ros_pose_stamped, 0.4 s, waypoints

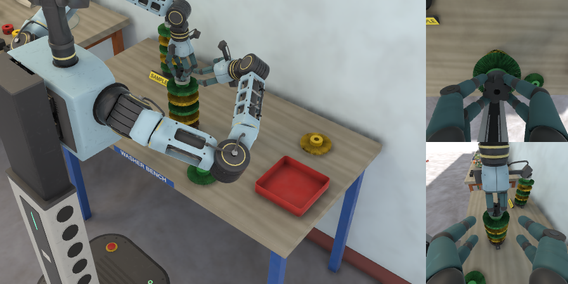R 464 -130 325, 6 88 -47, 100 -6 0, 68, tips 19 -42 131, 19 42 131, -19 42 131, -19 -42 131. L 468 1 259, 0 0 -100, 4 -100 0, 23, tips 19 16 128, 19 -23 131, -19 -16 129, -19 22 130. Base. Camera -528 -1114 1244, 54 53 -66, 69 -72 0
right_pose: {position: {x: 0.4635, y: -0.1302, z: 0.3250}, orientation: {x: -0.625, y: -0.586, z: -0.377, w: 0.352}}
right_gripper: {position: 0.0679}
right_thumb: {thumb_x: 0.0186, thumb_y: -0.0417, thumb_z: 0.1311}
right_index: {index_x: 0.0186, index_y: 0.0423, index_z: 0.1309}
right_middle: {middle_x: -0.0186, middle_y: 0.0424, middle_z: 0.1309}
right_ring: {ring_x: -0.0186, ring_y: -0.0419, ring_z: 0.1315}
left_pose: {position: {x: 0.4679, y: 0.0015, z: 0.2590}, orientation: {x: 1.000, y: 0.022, z: 0.000, w: 0.000}}
left_gripper: {position: 0.0226}
left_thumb: {thumb_x: 0.0193, thumb_y: 0.0159, thumb_z: 0.1284}
left_index: {index_x: 0.0186, index_y: -0.0230, index_z: 0.1305}
left_middle: {middle_x: -0.0186, middle_y: -0.0158, middle_z: 0.1292}
left_ring: {ring_x: -0.0186, ring_y: 0.0221, ring_z: 0.1305}
base: {forward: 0.0000, left: 0.0000, turn_left: 0.000}

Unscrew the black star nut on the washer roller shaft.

right_pose: {position: {x: 0.4636, y: -0.1308, z: 0.3250}, orientation: {x: -0.625, y: -0.586, z: -0.377, w: 0.352}}
right_gripper: {position: 0.0678}
right_thumb: {thumb_x: 0.0186, thumb_y: -0.0425, thumb_z: 0.1312}
right_index: {index_x: 0.0186, index_y: 0.0417, index_z: 0.1316}
right_middle: {middle_x: -0.0186, middle_y: 0.0417, middle_z: 0.1316}
right_ring: {ring_x: -0.0186, ring_y: -0.0417, ring_z: 0.1316}
left_pose: {position: {x: 0.4683, y: 0.0010, z: 0.2594}, orientation: {x: 0.999, y: 0.052, z: 0.000, w: 0.000}}
left_gripper: {position: 0.0437}
left_thumb: {thumb_x: 0.0183, thumb_y: 0.0302, thumb_z: 0.1303}
left_index: {index_x: 0.0186, index_y: -0.0325, index_z: 0.1307}
left_middle: {middle_x: -0.0186, middle_y: -0.0311, middle_z: 0.1304}
left_ring: {ring_x: -0.0186, ring_y: 0.0329, ring_z: 0.1307}
base: {forward: -0.0001, left: -0.0002, turn_left: 0.000}
